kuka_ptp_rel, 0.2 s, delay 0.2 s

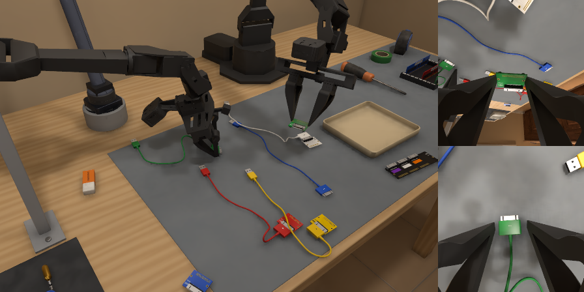R joints 71 49 53 -6 63 -155, 276 100 14, 17 20 -97, 74 -67 -1, 39. L joints 26 8 111 33 46 -71, 412 213 100, 12 -49 -86, 97 23 1, 34. Camera 740 -326 498, -58 55 -61, 69 72 -1

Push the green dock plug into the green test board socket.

R: GRIP(38.9)
L: PTP_REL {A1 0.05, A2 1.34, A3 -0.61, A4 1.06, A5 3.28, A6 -7.42}
L: GRIP(23.8)
